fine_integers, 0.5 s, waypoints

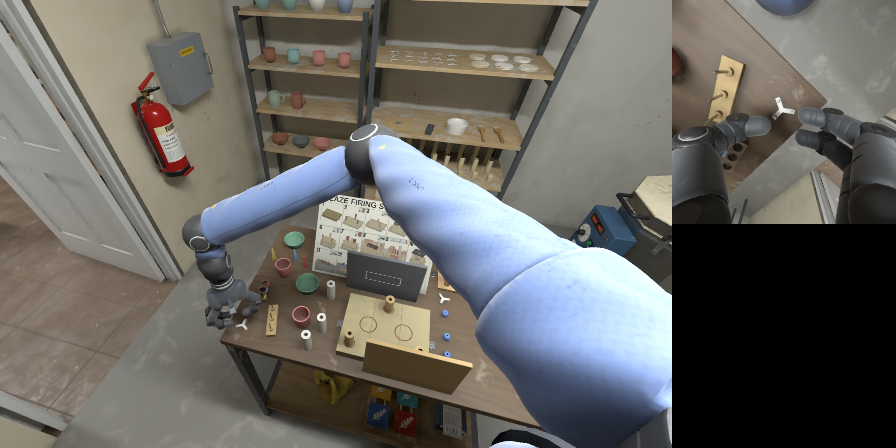R 678 152 59, -2 0 -100, -16 99 0, 30, tips 0 -27 159, 15 26 160, -15 25 160. Base. Camera 139 -22 907, 71 -18 -68, -25 -97 0
67812,15230,5939,2546,-31141,52,3017,0,-2717,15853,1517,2561,15993,-1517,2539,15995,0,0,0

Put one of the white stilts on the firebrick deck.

68113,15631,4436,2597,-31230,-2,3020,0,-2754,15870,1517,2563,15917,-1517,2508,16032,0,1,3
